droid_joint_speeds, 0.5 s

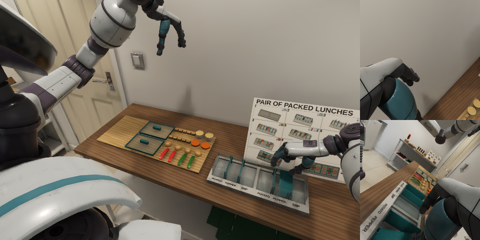R joints 91 52 -78 70 133 -83 -98, 729 -308 107, -2 28 -96, -28 92 27, 31, tips 21 23 153, 22 93 155, 9 55 93. L joints 101 44 -42 106 62 -108 43, 720 240 488, 0 0 -100, -100 0 0, 119, tips 22 14 152, 30 -130 154, 6 -130 154. Torso joints 500. Base. Camera 88 -388 716, 59 57 -57, 66 -75 -6

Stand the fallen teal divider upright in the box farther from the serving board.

[-0.02, 0.00, 0.01, -0.01, 0.01, 0.00, -0.02, 0.74, 0.000, 0.000, 0.000, 0.000, 0.000, 0.000, 0.000, 0.000, 0.000, 0.00, 0.00, 0.00, 0.00, 0.00, 0.00, 0.00, 0.00, 0.000, 0.000, 0.000, 0.000, 0.000, 0.000, 0.000, 0.000, 0.000, 0.000, 0.000, 0.000, 0.000]
